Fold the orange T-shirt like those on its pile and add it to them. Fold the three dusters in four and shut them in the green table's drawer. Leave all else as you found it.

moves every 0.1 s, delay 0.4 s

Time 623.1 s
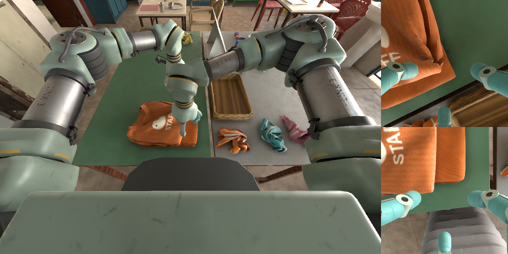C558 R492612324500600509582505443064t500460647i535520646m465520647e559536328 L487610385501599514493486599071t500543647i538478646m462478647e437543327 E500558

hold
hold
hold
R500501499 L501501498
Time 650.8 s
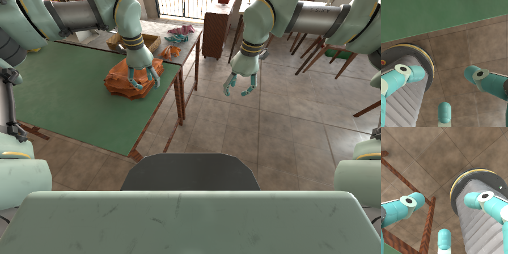C558 R546589352500600500502500400054t500465647i531518647m470517647e605527317 L456589361500600501498499600055t500535647i531482647m469482647e404527315 E500558

B469536462
B471533465
B473530468
B476527471
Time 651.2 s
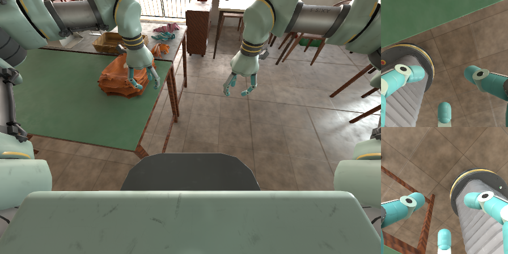C558 R546589353500600500502500400054t500465647i531518647m470517647e605527317 L456589361500600501499499600055t500535647i531482647m469482647e404527315 E500558

B479524474
B482520477
B485517481
B487514485
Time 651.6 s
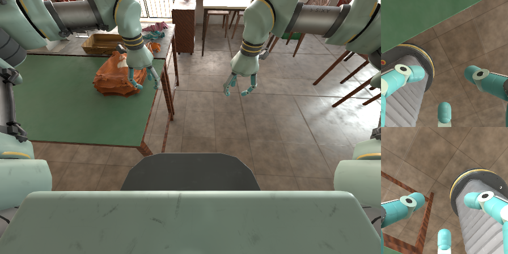C558 R546589352500600500502500400054t500465647i531518647m470517647e605527316 L456589361500600501499499600055t500535647i531482647m469482647e404527314 E500558

B490511488
B493507492
B496504496
B499503499
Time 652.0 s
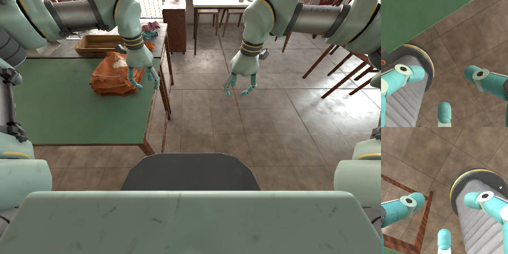C558 R546589353500600500502500400054t500465647i531518647m470517647e605527314 L456589361500600501498499600055t500535647i531482647m469482647e404527314 E500558

B501508500
B502517499
B502528499
B502538499
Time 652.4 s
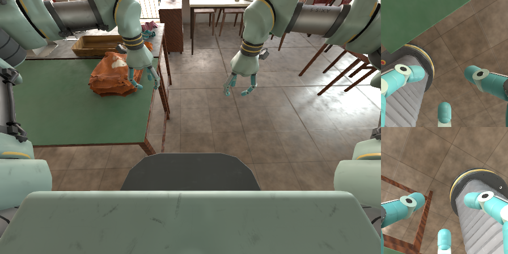C558 R546589352500600500502500400054t500465647i531518647m470517647e605527313 L456589361500600501499499600055t500535647i531482647m469482647e404527314 E500558

B503547500
B504554499
B504559499
B504563499
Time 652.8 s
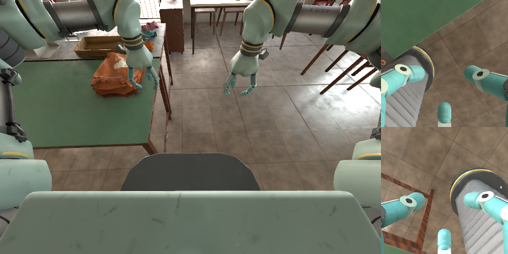C558 R545590352499600499502499400054t500465647i531518647m470517647e604527313 L455589361499600501499499600055t500535647i531482647m469482647e403527313 E500558

B504565499
B505567499
B505567499
B505565499
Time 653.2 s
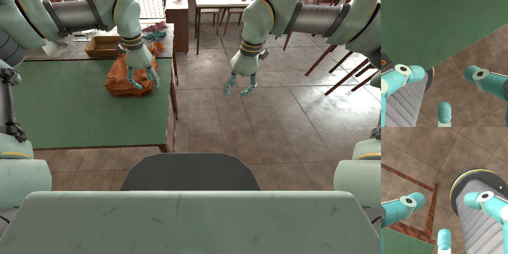C558 R546589352500600500502500400054t500465647i531518647m470517647e608526313 L456589361500600501498499600055t500535647i531482647m469482647e406527313 E500558

B504561499
B504556499
B503550499
B503542499
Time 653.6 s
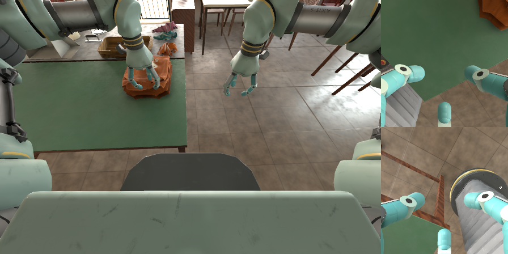C558 R546589352500600500502500400054t500465647i531518647m470517647e608527313 L456589361500600501499499600055t500535647i531482647m469482647e407526313 E500558

B502533499
B502524500
B501514500
B502507500
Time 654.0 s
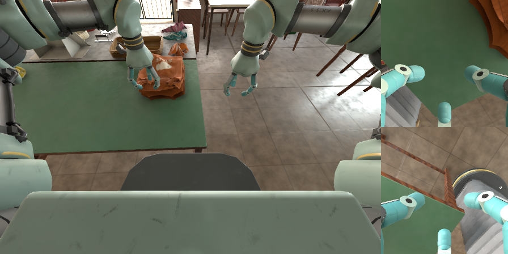C558 R547589352500600499502499400054t500465647i531518647m470517647e608527312 L456590361500600501498499600055t500535647i531482647m469482647e406526313 E500558

B507510500
B515522500
B523534500
B530543500
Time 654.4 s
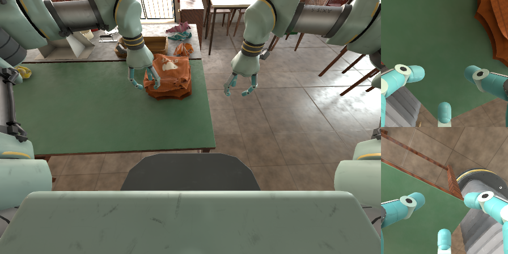C558 R547589352500600500502500400054t500465647i531518647m470517647e606527313 L457589361500600501499499600055t500535647i531482647m469482647e405526314 E500558

B533548500
B532547500
L504497496500501500500 B527540500
B521530500
